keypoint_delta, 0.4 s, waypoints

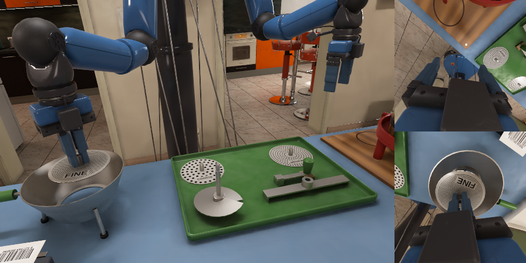R -260 248 431, 1 100 0, -73 1 -68, 11. L 401 212 721, 0 100 0, -73 0 -68, 94. Base. Camera 393, -3 43 90, 100 7 0

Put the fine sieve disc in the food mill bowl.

R486504495491500491507499506 L500500500 B500500500
